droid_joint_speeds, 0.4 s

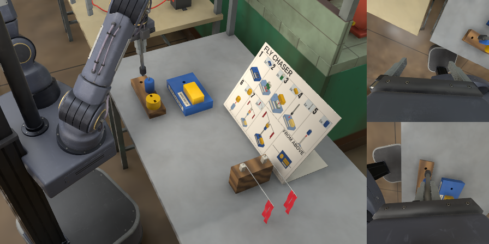R joints -23 41 12 91 -28 63 -37, 449 7 195, 0 1 -100, 100 -8 0, 13. L joints -6 4 -6 104 -21 73 7, 381 281 292, 0 0 -100, 0 -100 0, 110. Torso joints 497. Base. Camera -291 -984 1109, 48 49 -73, 72 -69 1

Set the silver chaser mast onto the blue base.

[0.40, -0.01, 0.25, -0.28, -0.14, 0.28, -1.44, 1.00, 0.00, 0.00, 0.00, 0.00, 0.00, 0.00, 0.00, 0.00, 0.000, 0.000, 0.000, 0.000]
